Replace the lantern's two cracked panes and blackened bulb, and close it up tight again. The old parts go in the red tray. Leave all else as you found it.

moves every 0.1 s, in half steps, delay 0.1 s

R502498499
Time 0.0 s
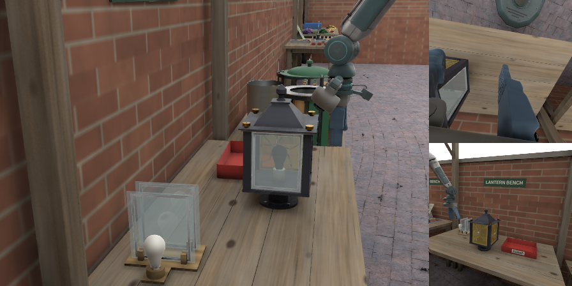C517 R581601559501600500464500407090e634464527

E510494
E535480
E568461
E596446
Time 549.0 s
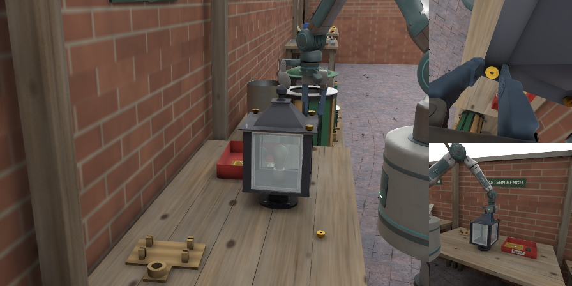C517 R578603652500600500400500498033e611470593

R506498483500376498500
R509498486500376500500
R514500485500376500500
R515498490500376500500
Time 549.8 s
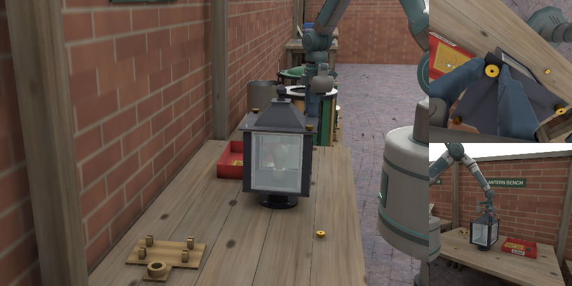C517 R583603648500600500529501404033e614468591

R515498506501376498500
R511498509501376498500
R509496511501376499500
R507496513502378499500
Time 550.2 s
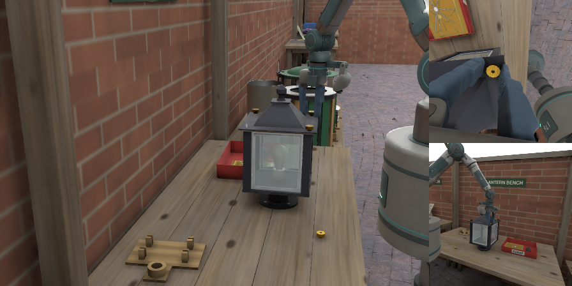C517 R585603651500600500592500461033e615468592

R502498510500394500500
R497498507500418500487
R496498502502452500500
hold
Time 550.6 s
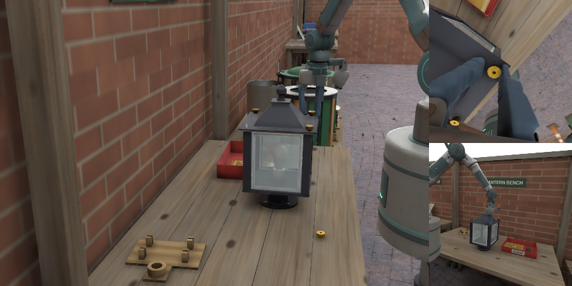C517 R585603653500600500598500518031e615469594

hold
hold
hold
R500496490500528502500
R501496486500560502500
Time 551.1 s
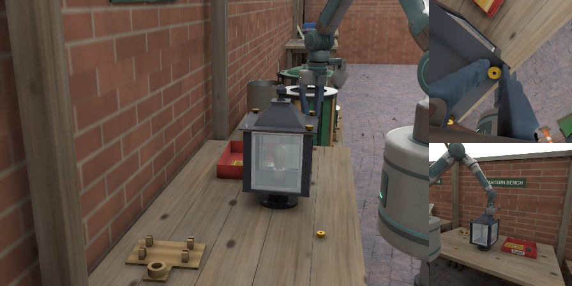C517 R585603653500600500598500519023e615469593

R500496484498590502500
R498496482498608502500
R495496483498618500500
R492496484498620501500
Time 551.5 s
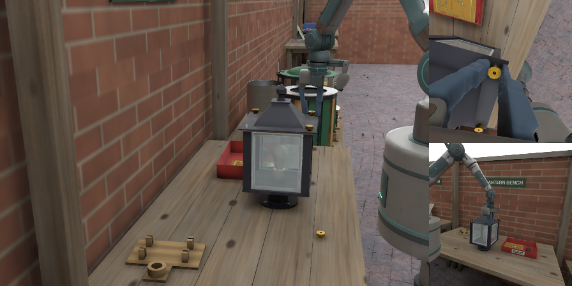C517 R585603651500600501590500457023e614468592

R490496485498620501500
R488496487500622503500
R488496489501622503500
R486496492498620504500
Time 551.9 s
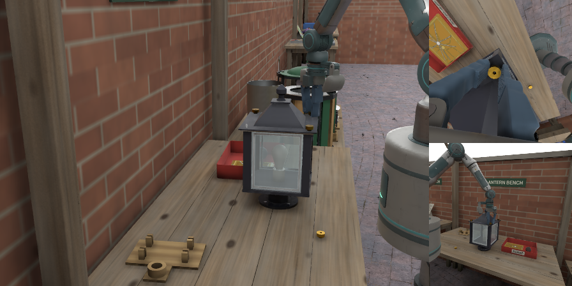C517 R583603650501600501528500404023e613468591

R487496496499620504500
R486496498500622502500
R488496501500622502500
R490496502499618503500
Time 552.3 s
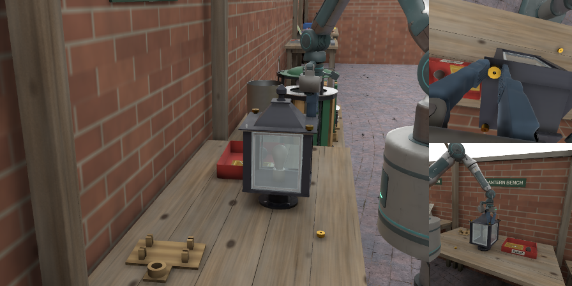C517 R581603650501600500448501414023e612469592

R491496502500598503500
R494496500502578501500
R496496500502560501500
R497496501500552500500
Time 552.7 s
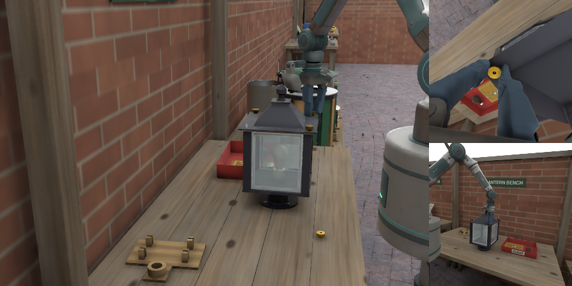C517 R580603651501600500408501462023e612470593

R498496499499544502500
R498496499499536502500
R498496498500528500500
R498496498500522500500
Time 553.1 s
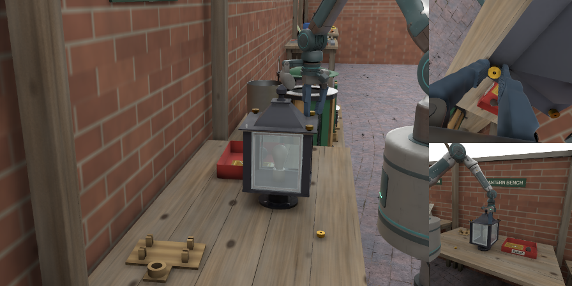C517 R579603652500600500401500488023e612470593

hold
hold
hold
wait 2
R498496496500512500500
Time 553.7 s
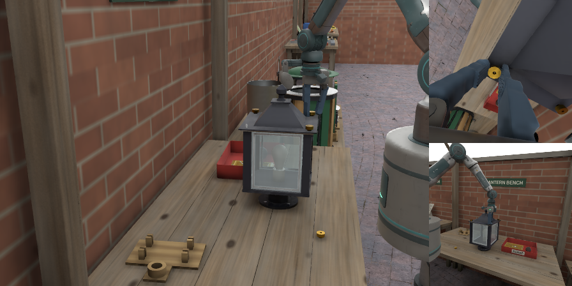C517 R579603652501600500400501494023e611470593

R498496498500520500500
R500496498500522500500
R500496498502520502500
R500496498502516500500
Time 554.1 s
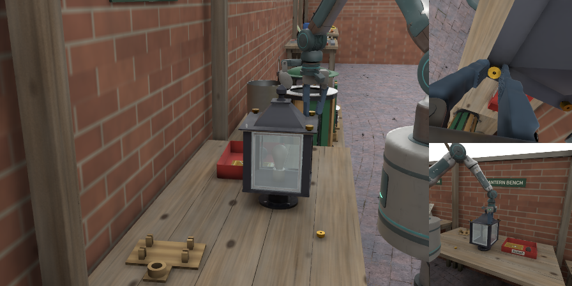C517 R579603652501600499400501505023e612470593

R500496498500508500506
hold
hold
hold
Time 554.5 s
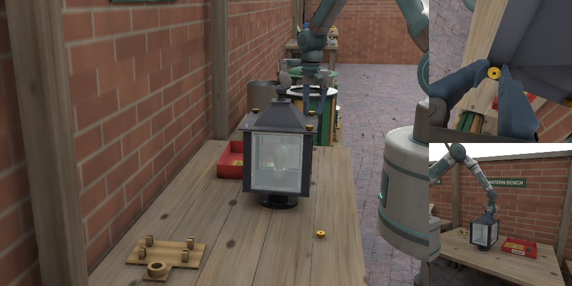C517 R579603652500600499400500509023e612470593

hold
R500496498500508500500
R500496498500516500500
R500496498500520500500
R500496498502520500500
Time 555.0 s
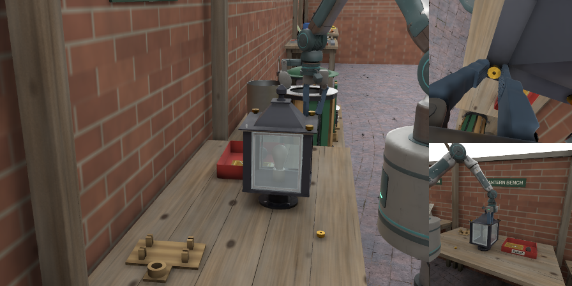C517 R579603652500600499401500517023e612470594

hold
R502496498500506500500
hold
hold
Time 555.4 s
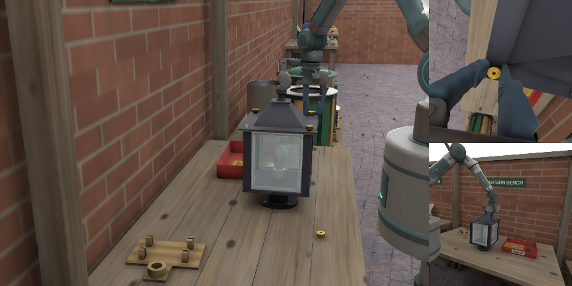C517 R579603653500600499402500522024e612470594

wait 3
R502494498
hold
hold
R501494498500502500510
hold
hold
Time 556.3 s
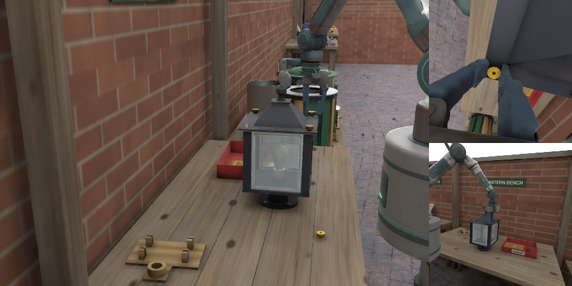C517 R579602653500600499403500523034e612470594

hold
R501498496
R497498497
R496498499
hold
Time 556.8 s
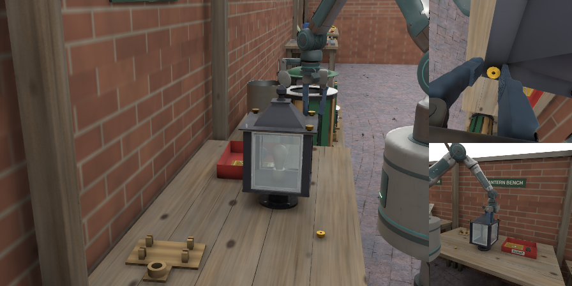C517 R579602653500600499403500523034e611471594

hold
hold
R501476496
R501452496
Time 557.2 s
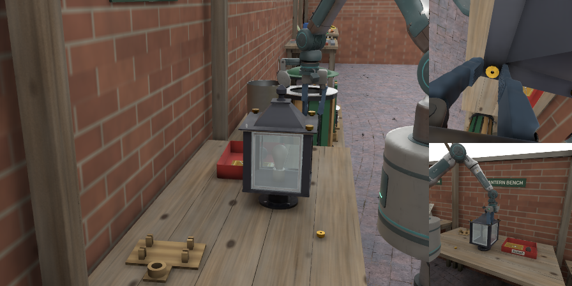C517 R578602653500600499403501523034e611471594

R501420494502496500500
R502404489500492500500
R499404478500486500500
R494422460500480500500
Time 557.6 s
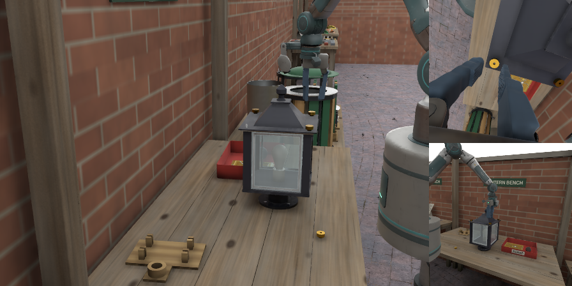C517 R578584651500600500402500518034e616463584

R483452432500472500500
R472480405500464500500
R466502387500456500500
R461510379500452500500
